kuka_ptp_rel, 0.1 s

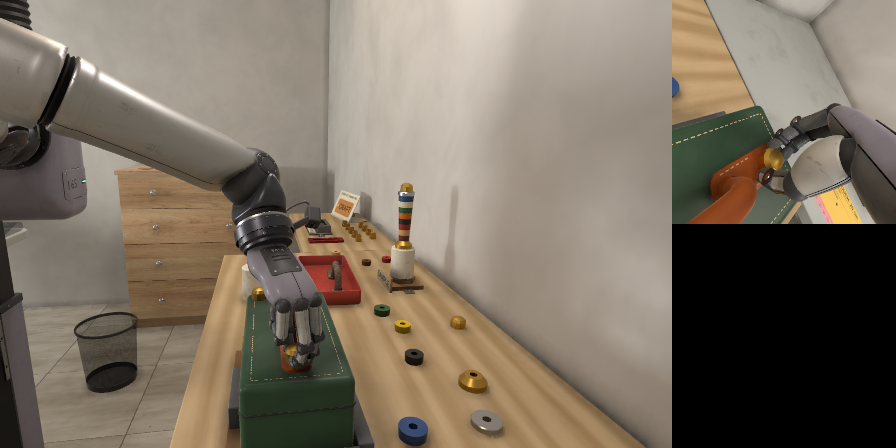R joints 131 64 30 106 64 75 -69, 480 -379 940, -1 1 -100, 38 -93 -1, 17, tips 12 22 104, 20 52 105, 5 51 104, -8 33 50. Torso joints 794. Base. Camera 451 -782 1168, 17 96 -21, 99 -17 2

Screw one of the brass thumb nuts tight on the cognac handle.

PTP_REL {A1 -3.04, A2 -3.35, A3 1.70, A4 -5.80, A5 6.61, A6 3.89, A7 7.07}
GRIP(1.8)
